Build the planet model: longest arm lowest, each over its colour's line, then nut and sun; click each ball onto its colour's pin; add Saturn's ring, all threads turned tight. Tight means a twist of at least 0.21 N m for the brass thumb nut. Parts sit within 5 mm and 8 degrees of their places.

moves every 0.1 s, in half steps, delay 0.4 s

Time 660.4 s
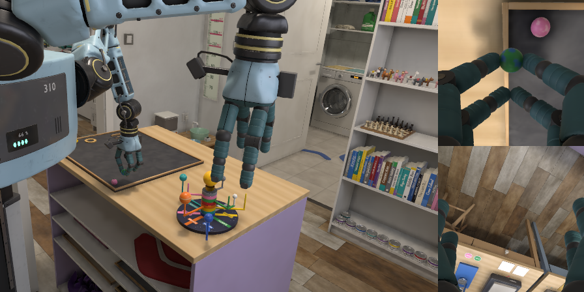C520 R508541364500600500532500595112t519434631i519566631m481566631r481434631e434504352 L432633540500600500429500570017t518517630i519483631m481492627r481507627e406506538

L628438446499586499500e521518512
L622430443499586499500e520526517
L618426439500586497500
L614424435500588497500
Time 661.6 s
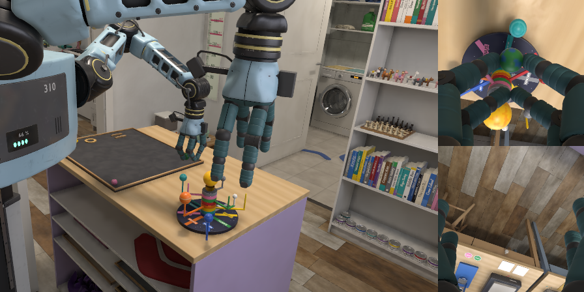C520 R508541364500600500532500595112t519434631i519566631m481566631r481434631e434504352 L492602510499600500565500576017t518517630i519483631m481492627r481507627e431523545

L561560395500596497500e594630427
L551578399500590497500
L530562429500560497500
L512532465500530497500
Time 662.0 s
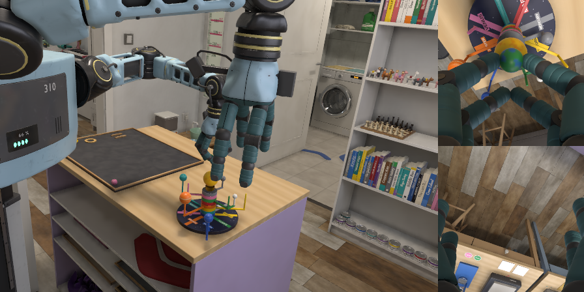C520 R508541364500600500532500595112t519434631i519566631m481566631r481434631e434504352 L509601491499600500599501516017t518517630i519483631m481492627r481507627e450550541

Lt500494499i500514495
hold
hold
hold
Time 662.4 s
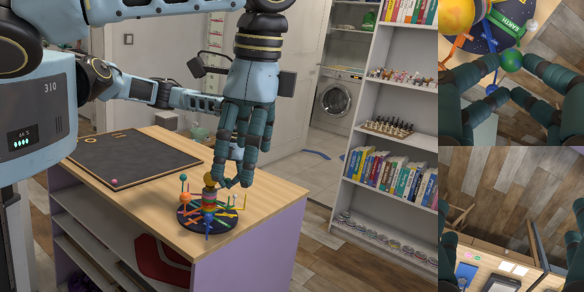C520 R509541363500600500532500595112t519434631i519566631m481566631r481434631e434503352 L516611478499600500597501476017t518517630i519483631m481492627r481507627e460563530

hold
hold
L499518504
L499538510
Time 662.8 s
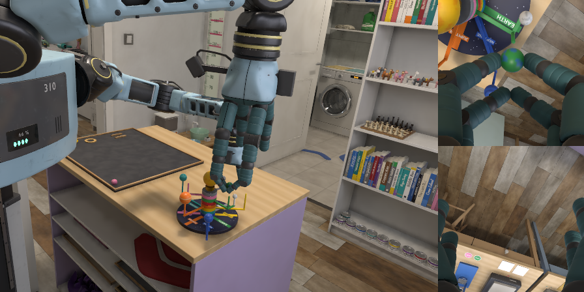C520 R508541364500600500532500595112t519434631i519566631m481566631r481434631e434503352 L516612478500600500597500474017t518518631i519485630m481492627r481507627e460563530

R496500499 L499546510
L499538504
L499520499
L499508499t500492497i500512495
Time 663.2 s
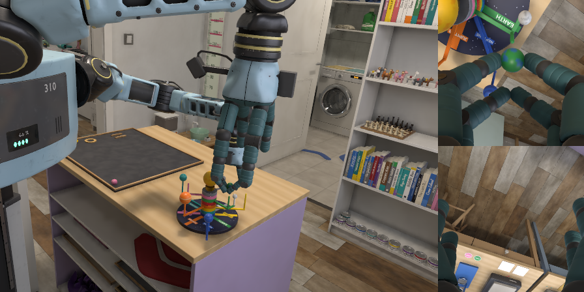C520 R508541364500600500532500595112t519434631i519566631m481566631r481434631e434503352 L516615478500600500597500474017t518518631i519485630m481492627r481507627e460563531

hold
hold
hold
Lt500496499i500506498
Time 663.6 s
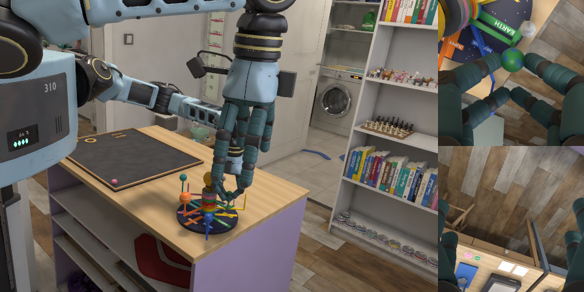C520 R508541364500600500532500595112t519434631i519566631m481566631r481434631e434503352 L516620479500600499597500474017t518518631i519485630m481492627r481507627e459564531

L496498499t500500501i500501500m500501500r500501500
Lt500502500i500498500m500498500r500502500
Lt500503500i500498500m500497500r500503500
hold
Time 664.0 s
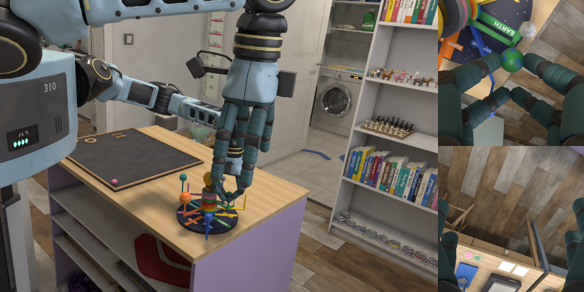C520 R508541364500600500532500595112t519434631i519566631m481566631r481434631e434503352 L516620479500600500597500474017t518518631i519484630m481492627r481507627e459564531

hold
L499488499t500499500i500499500m500496501r500504501
L500470497i500498500m500494503r500507503
L500464497t500495500i500504500m500497504r500503504
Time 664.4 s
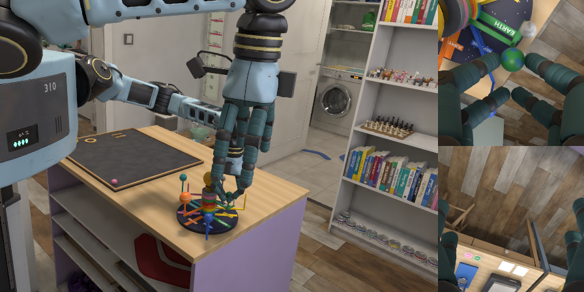C520 R508541364500600500532500595112t519434631i519566631m481566631r481434631e434503352 L516620479500600500597500474022t518521631i519482631m481491627r481509627e459564531

L497474497t500495500m500498503
L497486497t500495500m500501502
Lt500495500i500504500m500503500r500496500
Lt500495500i500504500m500504500r500495500
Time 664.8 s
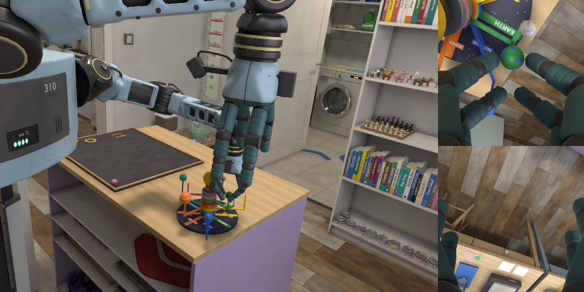C520 R508541364500600500532500595112t519434631i519566631m481566631r481434631e434503352 L517617479500600500597499475023t518520631i519481631m481486629r481514629e460564531

L497498500t500495500i500504500m500505500r500495500
Lt500495500i500504500m500504500r500495500
Lt500495500i500504500m500504500r500495500
Lt500495500i500504500m500505500r500495500
